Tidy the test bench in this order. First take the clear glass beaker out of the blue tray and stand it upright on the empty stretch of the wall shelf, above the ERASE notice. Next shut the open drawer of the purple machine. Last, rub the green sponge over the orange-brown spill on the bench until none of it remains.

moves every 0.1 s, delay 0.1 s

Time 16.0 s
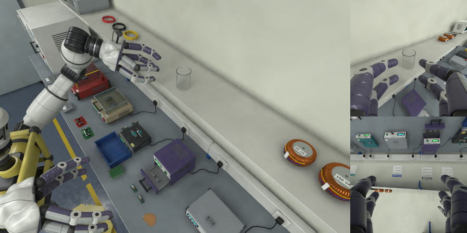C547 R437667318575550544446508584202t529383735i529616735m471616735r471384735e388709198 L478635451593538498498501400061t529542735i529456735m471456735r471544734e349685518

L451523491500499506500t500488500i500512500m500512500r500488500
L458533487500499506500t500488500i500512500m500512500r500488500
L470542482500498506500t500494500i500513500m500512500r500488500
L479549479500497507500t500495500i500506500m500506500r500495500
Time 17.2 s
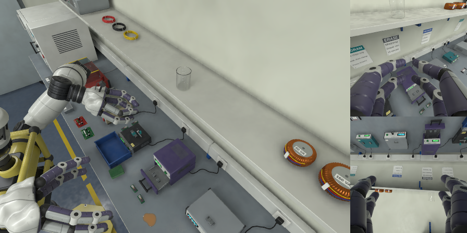C547 R437667318575550544446508584202t529383735i529616735m471616735r471384735e388708199 L451689430586550508509500400019t529523735i529478735m471478735r471522734e350695527

L496553477500497505500
L496552478500497505500
L495552478499497506500
L495554477499497506500
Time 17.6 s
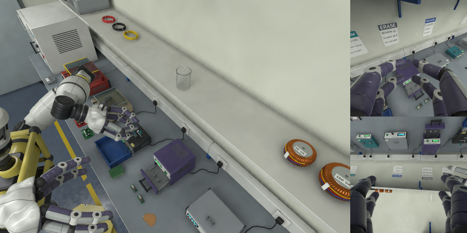C547 R437667318575550544446508584202t529383735i529616735m471616735r471384735e388708199 L449710421583555512514500401020t529523735i529477735m471477735r471523734e357699522

L496553477500497505500
L496553476500497505500e511499481
L496553477499497505500e509497481
L495552478499497505500e513503480
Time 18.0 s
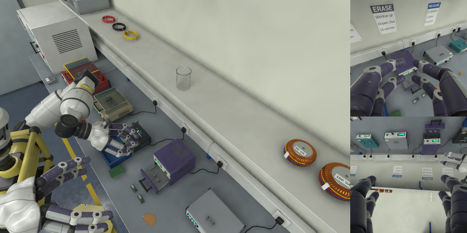C547 R437667318575550544446508584202t529383735i529616735m471616735r471384735e388708199 L448733411579559516519500402020t529523735i529477735m471477735r471523734e364703515

L495553478499497505500
L496552478499497504500
L495552477499498504500e514508477
L494553477499498505500e509499476
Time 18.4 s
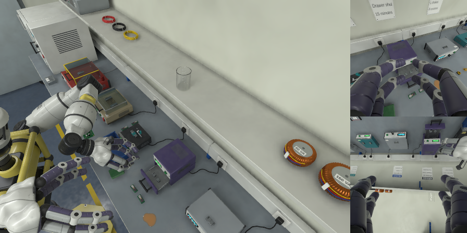C547 R437667318575550544446508584202t529383735i529616735m471616735r471384735e388708199 L446755402575563519524500403020t529523735i529477735m471477735r471523734e370706505

L495553478499497505500e512504474
L496551478499497504500e517516475
L496553477498497504500e519524475
L496553478498498504500
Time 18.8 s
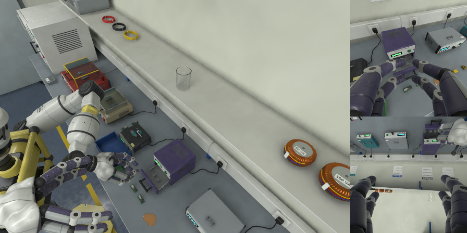C547 R437667318575550544446508584202t529383735i529616735m471616735r471384735e388708199 L444777393571567522529501404020t529523735i529477735m471477735r471523734e376709494

L496553479499498504500
L498552481499498504500
L501553485498498503500
L506549492498498502500
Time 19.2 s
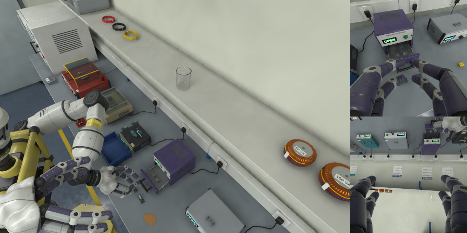C547 R437667318575550544446508584202t529383735i529616735m471616735r471384735e388708199 L442799385566571524533501406020t529523735i529477735m471477735r471523734e383720483

L509546499
L512540504499500501500
L515533509
L516524512499501501500
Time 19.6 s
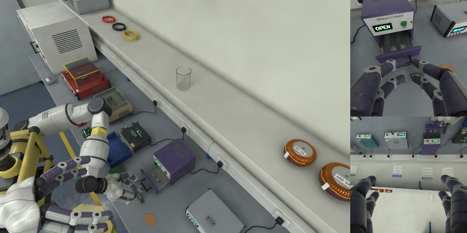C547 R437667318575550544446508584202t529383735i529616735m471616735r471384735e388708199 L446817385564573525536501407020t529523735i529477735m471477735r471523734e387731479

L516513514
L517505514
L517501514
L519500515
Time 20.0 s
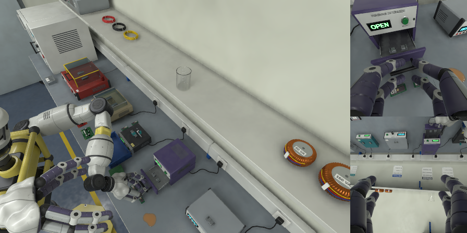C547 R437667318575550544446508584202t529383735i529616735m471616735r471384735e388708199 L453822390564573525535501406020t529523735i529477735m471477735r471523734e388735483

L522499518
L524499519
L525499520
L524499520
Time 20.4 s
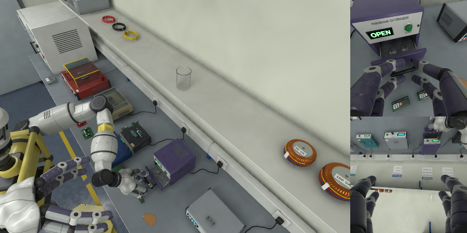C547 R437667318575550544446508584202t529383735i529616735m471616735r471384735e388708199 L462822397563574524535501406020t529523735i529477735m471478734r471523734e386736489

L522499518m500498501
L519499515
L511499509
hold
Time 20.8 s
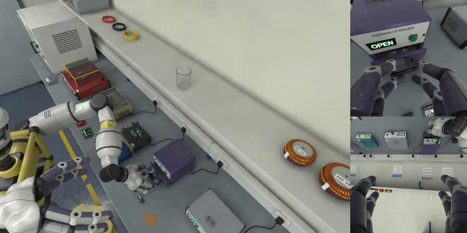C547 R437667318575550544446508584202t529383735i529616735m471616735r471384735e388708199 L470822404563574524535501406020t529523735i529477735m471478734r471523734e385736494

Lm500497501
hold
Lm500498500
L502500502
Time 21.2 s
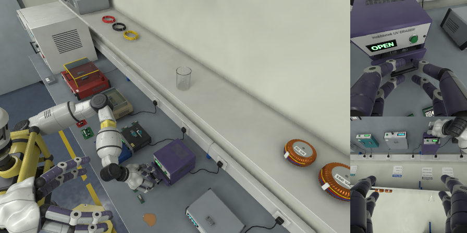C547 R437667318575550544446508584202t529383735i529616735m471616735r471384735e388708199 L471822404564573524535500406020t529523735i529477735m471477735r471523734e385737495

L504500503m500499500
L506500504
L505500504
L505500504
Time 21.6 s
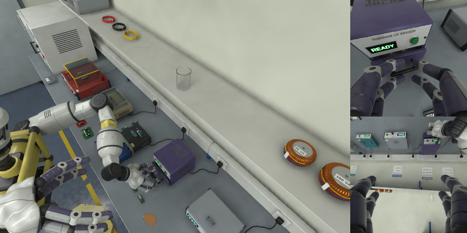C547 R437667318575550544446508584202t529383735i529616735m471616735r471384735e388708199 L472822405564573524535500406020t529523735i529477735m471476735r471523734e385737495

L505500504m500501500
L505500504
L500500500500500500500
hold
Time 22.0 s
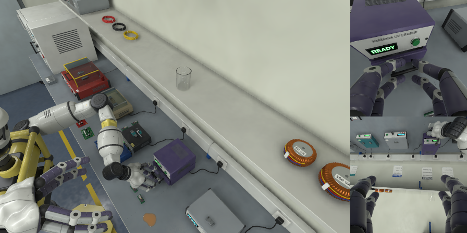C547 R437667318575550544446508584202t529383735i529616735m471616735r471384735e388708199 L473822406563574524535500406020t529523735i529477735m471478734r471523734e385737496

L500500499
hold
hold
L500500500
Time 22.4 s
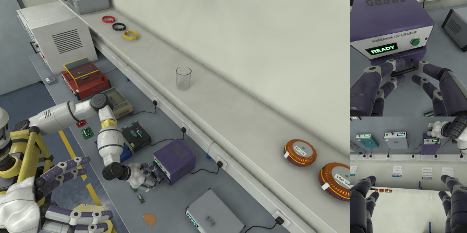C547 R437667318575550544446508584202t529383735i529616735m471616735r471384735e388708199 L473822406563574524535500406020t529523735i529477735m471478735r471523734e385737496

hold
L494496495500500499500
L486490489t500503500i500497500m500496500r500503500
L480478483t500515500i500485500m500484500r500515500
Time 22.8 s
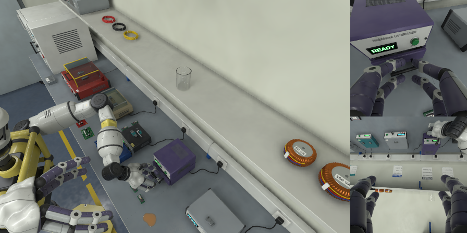C547 R437667318575550544446508584202t529383735i529616735m471616735r471384735e388708199 L471821404564573524535500406020t529523735i529477735m471477735r471523734e385737495

L477466482t500526500i500473500m500473500r500526500
L474459483500502501500t500533499i500465500m500466500r500535500
L471458485500504502500t500534500i500463500m500464500r500537500
L467465492500509503500t500524500
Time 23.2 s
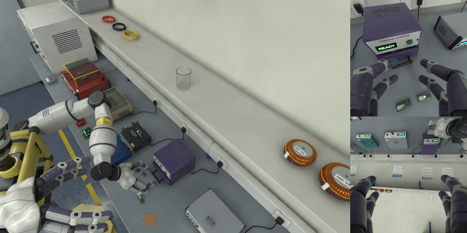C547 R437667318575550544446508584202t529383735i529616735m471616735r471384735e388708199 L462807397565573522533499406082t529555735i529447735m471447735r471553735e384730493

L466478500500514504500
L468491509500518504500
L472500514499519504500
L474506515499519505500
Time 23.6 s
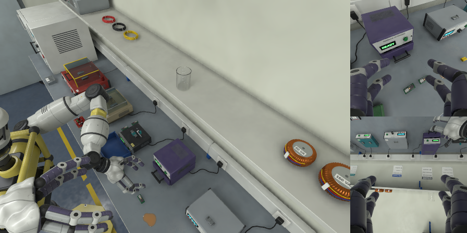C547 R437667318575549544446508584202t529383735i529616735m471616735r471384735e388709198 L448799397565575509512501401119t529573735i529428735m471428735r471572734e378724504

L475508515500518506500m500499500
L475507515500518505500e476508546
L474507515500519505500
L474506515500519505500
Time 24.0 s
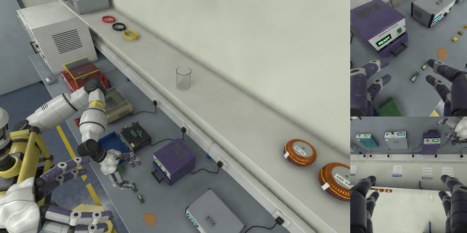C547 R437667318575549544446508584202t529383735i529616735m471616735r471384735e388709198 L437802403562578492486501401120t529573735i529427735m471428735r471572734e369727524

L474507515500519505500
L475507515500519505500
L475508515501519505500
L475507514501518505500
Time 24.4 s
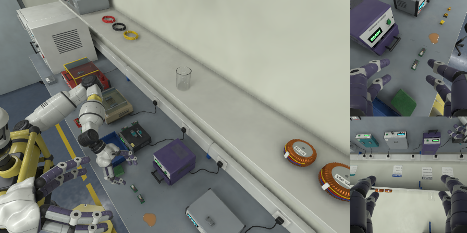C547 R437667318575549544446508584202t529383735i529616735m471616735r471384735e388709198 L426805408553582477459501409120t529573735i529427735m471427735r471572734e358732541

L475507514501519505500
L476506514502518504500e474508527
L476507514502519504500e475506523
L475507514502519504500
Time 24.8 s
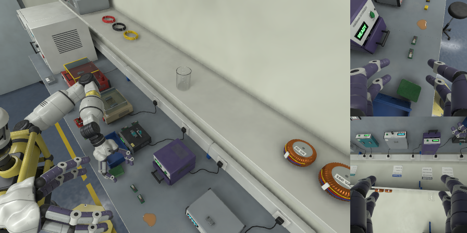C547 R437667318575550544446508584202t529383735i529616735m471616735r471384735e388709198 L416807413542584467437501423120t529573735i529427735m471427735r471572734e347736553

L476507514502519504500
L478507512503516504500
L482506510503514504500
L486505507502510503500
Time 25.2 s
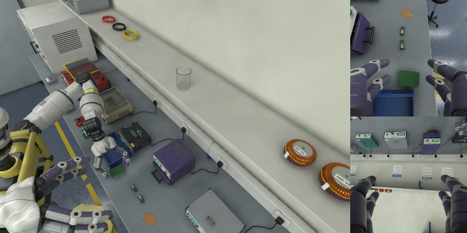C547 R437667318575550544446508584202t529383735i529616735m471616735r471384735e388709198 L405810418530587461419501441120t529573735i529427735m471427735r471572734e338740560

L491503505501507502500
hold
L499500501
hold
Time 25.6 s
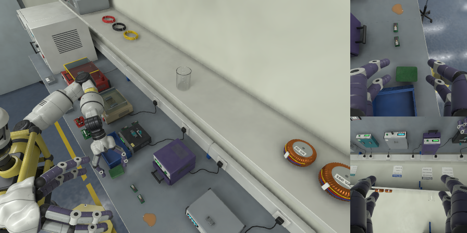C547 R437667318575550544446508584202t529383735i529616735m471616735r471384735e388709199 L402811420525588460414500449120t529573735i529427735m471427735r471572734e336742563

hold
L505509497t500499500i500501500m500501500r500499500
L510519495t500497500i500505500m500505500r500495500
L510527495500501500500i500503500m500503500r500497500e510511494
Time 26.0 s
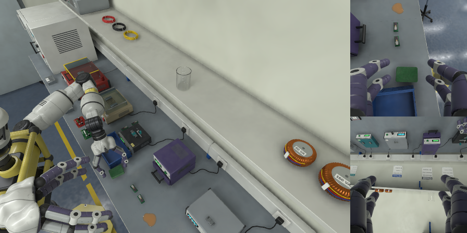C547 R437667318575550544446508584202t529383735i529616735m471616735r471384735e388708199 L403813419524588460414500448119t529573735i529428735m471428735r471572734e336742562

L506528497t500494500i500509500m500509500r500490500e506512497
L502527499t500499500i500499500m500499500r500501500e503512499
L500524500t500496500i500505500m500505500r500495500
L500516501t500488500i500512500m500512500r500488500
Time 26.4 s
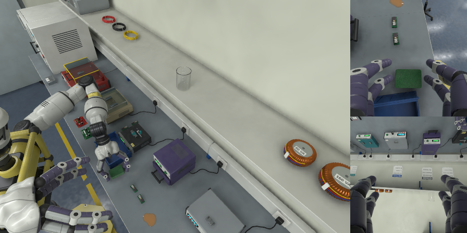C547 R437667318575550544446508584202t529383735i529616735m471616735r471384735e388708199 L406824418524588460414500449109t529568735i529433735m471433735r471567735e340747560

L499507501i500512500m500512500r500488500
L499502500t500488500i500512500m500512500r500489500
Lt500497499i500505499m500506499
Lt500489498i500516497m500518497r500482497
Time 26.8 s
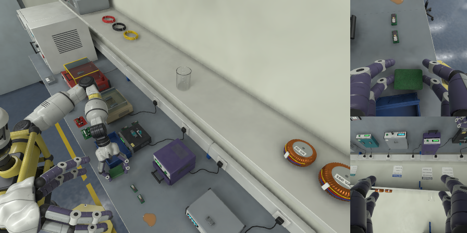C547 R437667318575550544446508584202t529383735i529616735m471616735r471384735e388708199 L405827418524588460414500449083t529554735i529446735m471444735r471556735e340750561

Lt500496499i500504499m500505499r500495499
Lt500490499i500512498m500514498r500487498
Lt500504501i500493502m500499501r500501501
L500498500t500504501r500501501
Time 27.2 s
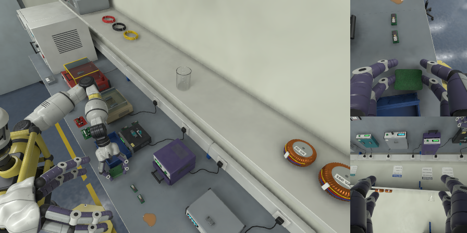C547 R437667318575550544446508584202t529383735i529616735m471616735r471384735e388708199 L405828418524588460414500449064t529546734i529456733m471450734r471550734e340750561

L500489500m500498501r500502501
L501479498i500497500
L506469492500501501500
L512465483500503501500m500503499r500497499
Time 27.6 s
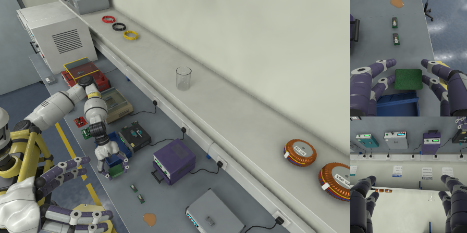C547 R437667318575550544446508584202t529383735i529616735m471616735r471384735e388708199 L406822418524588459414500449077t529551735i529448735m471446735r471555735e339748561

L521473471500506500500e529484473
L527486460501508500500m500504499r500496499e539490465
L530497455500509500500m500504499r500495499e541496461
L531500453500509499500m500505499
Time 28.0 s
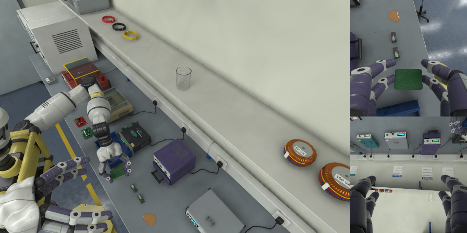C547 R437667318575550544446508584202t529383735i529616735m471616735r471384735e388708199 L414813405519589458410499457077t529551735i529448734m471446735r471554735e350742551

L531501454499508499500
L531501454499508498500r500495500
L532501454499508498500m500505500
L532502454499508498500r500494500e529504457
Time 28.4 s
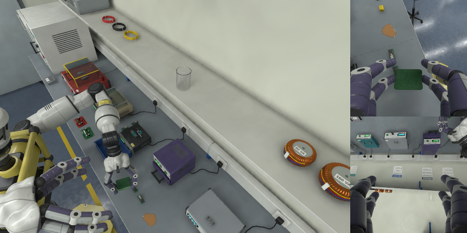C547 R437667318575550544446508584202t529383735i529616735m471616735r471384735e388708199 L426813386513589456405499470077t529551735i529448734m471447734r471553735e367743533

L531502454499507498500m500505500
L532502454499507498500m500505499r500495499
L531502454499507498500
L532502454499508497500m500505499
